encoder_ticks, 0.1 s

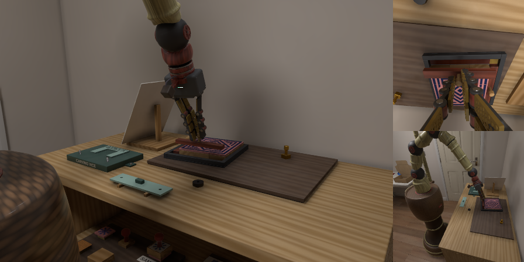R joints -12 17 34 95 -6 13 2, 646 128 101, 35 5 -94, -27 96 -5, 12. Torso joints 281. Base. Camera 14 -480 319, 70 68 -24, 69 -72 -1
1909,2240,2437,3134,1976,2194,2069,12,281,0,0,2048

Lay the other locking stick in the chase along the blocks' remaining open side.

1906,2246,2445,3133,1960,2182,2084,7,281,0,0,2048
